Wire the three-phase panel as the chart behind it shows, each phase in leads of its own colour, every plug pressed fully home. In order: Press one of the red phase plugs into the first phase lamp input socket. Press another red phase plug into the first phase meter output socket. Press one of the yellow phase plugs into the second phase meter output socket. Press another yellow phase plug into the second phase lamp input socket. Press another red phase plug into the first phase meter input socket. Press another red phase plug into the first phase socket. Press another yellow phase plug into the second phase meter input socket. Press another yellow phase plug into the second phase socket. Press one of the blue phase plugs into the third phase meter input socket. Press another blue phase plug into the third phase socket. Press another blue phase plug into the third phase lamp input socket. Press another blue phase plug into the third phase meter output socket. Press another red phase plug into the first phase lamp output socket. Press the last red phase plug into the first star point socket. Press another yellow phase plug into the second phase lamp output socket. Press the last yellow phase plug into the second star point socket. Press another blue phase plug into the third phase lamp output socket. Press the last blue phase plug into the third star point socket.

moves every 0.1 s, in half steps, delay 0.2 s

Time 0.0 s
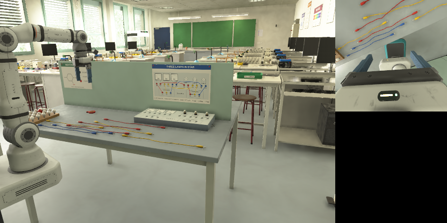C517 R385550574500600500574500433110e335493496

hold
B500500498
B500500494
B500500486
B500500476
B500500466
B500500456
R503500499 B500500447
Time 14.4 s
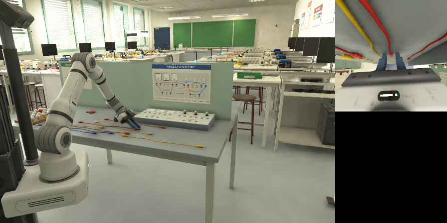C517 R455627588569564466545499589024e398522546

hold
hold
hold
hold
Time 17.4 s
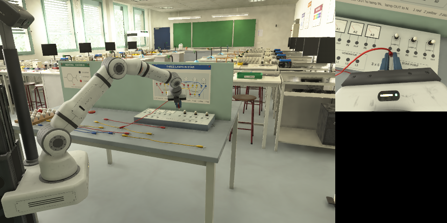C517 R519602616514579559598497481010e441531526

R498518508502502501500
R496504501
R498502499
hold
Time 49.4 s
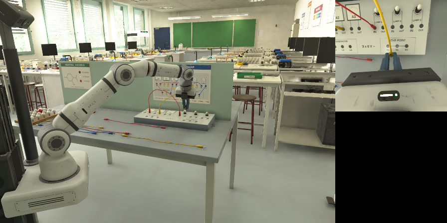C517 R531598595506592538596506471010e450537523

R518546573533494483500
R510554547520498492500
R504540520509498497500
R499520508
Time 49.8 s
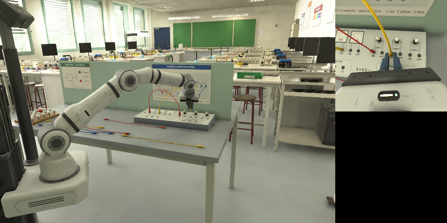C517 R537605612514578561597500477010e452543526

R497506501
hold
hold
hold
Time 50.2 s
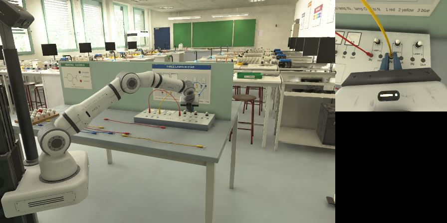C517 R537608613514576563598500478010e453544526

hold
R500502500
R498506499
R497508501
R497510501
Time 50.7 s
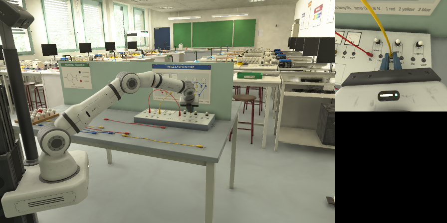C517 R537609613514576563598500478010e453545526

R499510502
R500510500
R500508500
R498508499
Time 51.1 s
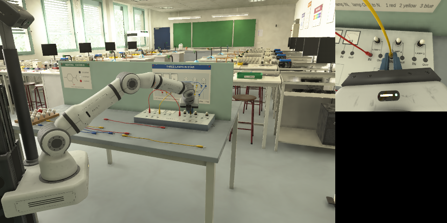C517 R537611614514576563598500478010e453545527

R500510500
R501512498
R499516497
R499518497
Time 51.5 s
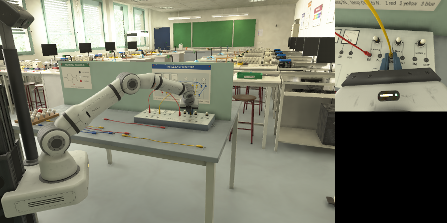C517 R537613614514576563598500478010e453546527

R499520497
R499516497
R499520497
R499524497
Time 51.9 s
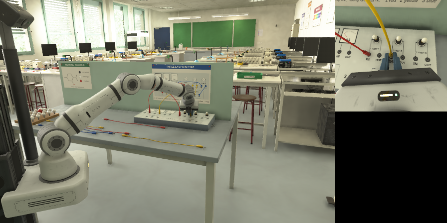C517 R537614614515575564598499478010e454546527

R499526497
R499524497
R499520497
hold
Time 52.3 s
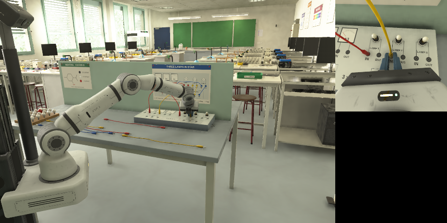C517 R537616614515575564598499478010e454546527

hold
R499512497
R499506497495500503513
R499504497
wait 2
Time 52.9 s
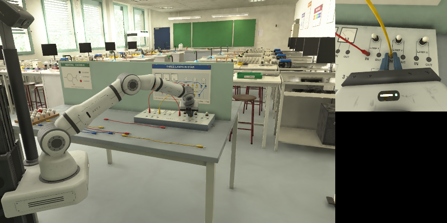C517 R537616614514576563598500478020e454547527

R499494497500500500500
R493476477
R487452456498500499500
R477438442487492494500
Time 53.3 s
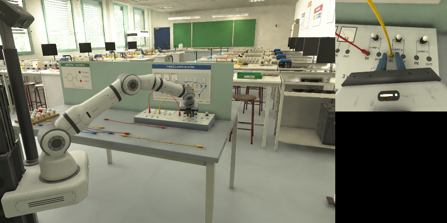C517 R536615612514577563598500478023e453545526

R470446444475482488500
R462458454463474484500
R458466461456470480500
R451474470452468478500
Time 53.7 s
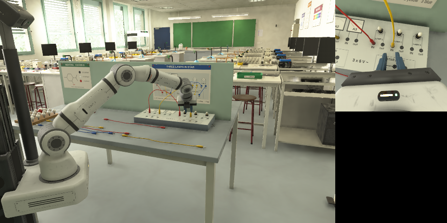C517 R531604601514584553599490489023e447533521

R444482478452468478500
R440490485452468478500
R439498489452468478500
R440504489452468478500
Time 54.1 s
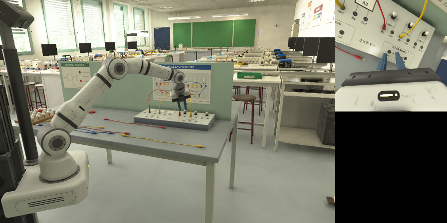C517 R520600596519594528596476516023e438525523

R440510489454470479500
R442516490454470479500
R444520490452468478500
R448524492452468478500
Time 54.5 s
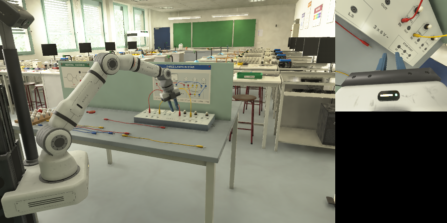C517 R508602594531595502585471545023e428521528

R450528492455468477500
R454532492455470477500
R458536493454470479500
R466542493454470479500
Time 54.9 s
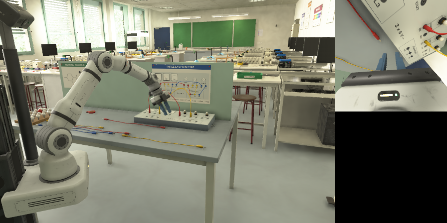C517 R498607592548586482568478570023e420521533

R473548493454470479500
R483550494460472481500
R492548498467478485500
R499532497480486491500
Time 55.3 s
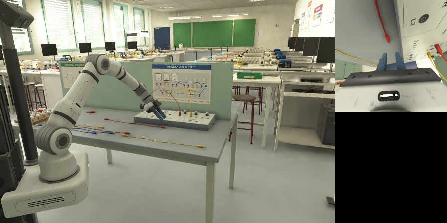C517 R493616591564570469549494587023e416525541

R500516500
R500504500
hold
hold
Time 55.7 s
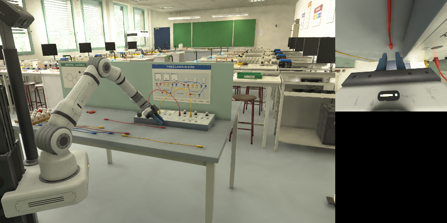C517 R493621591569564467543500590023e416528544

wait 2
R500508500
R501518503
R501526503
R500526500
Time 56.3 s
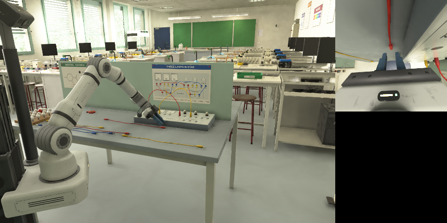C517 R493622591569564467543500590023e417529545

R498520499501500498500
R500512500
R500506500
hold
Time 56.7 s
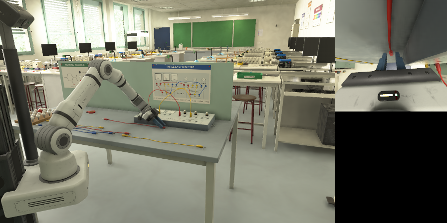C517 R493627591569564467543500590023e417532547

R500502500500500500477
hold
hold
hold
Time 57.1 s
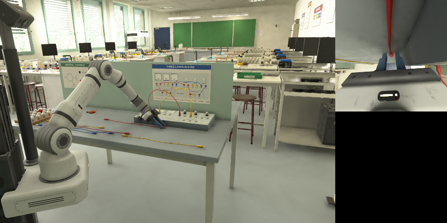C517 R493627591570564467544500590021e417532547

hold
R502502501
hold
hold
R499476502512510502500
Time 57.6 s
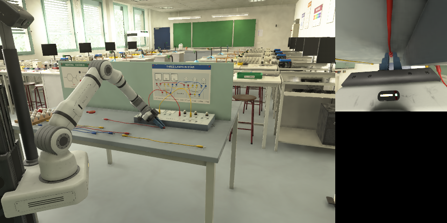C517 R493627591570564467544500590010e417532547

R497450503524522504500
R489432507534530505500
R481434513539532504500
R472442521539532504500
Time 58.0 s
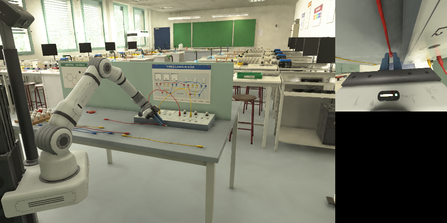C517 R492619592564570468554488583010e416527543

R467446525539534504500
R459452531539534504500
R455458536539534504500
R450464538539534504500
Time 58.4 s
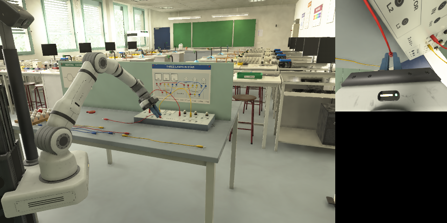C517 R485608597555579475572469562010e413521538

R449468540539534504500
R447472542539532504500
R447474542539532504500
R446480544539534504500
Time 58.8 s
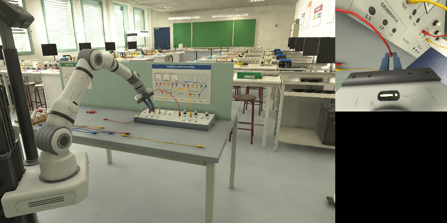C517 R475601605548586485584458533010e408517536

R445482545541534505500
R445484545541532505500
R445486545539532504500
R443492547539534504500
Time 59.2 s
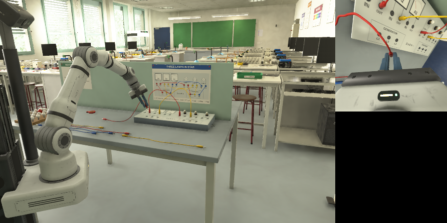C517 R464597614544590499590456500010e404514533

R445496547539534504500
R447498548541532505500
R452500552541532505500
R466506560539534504500
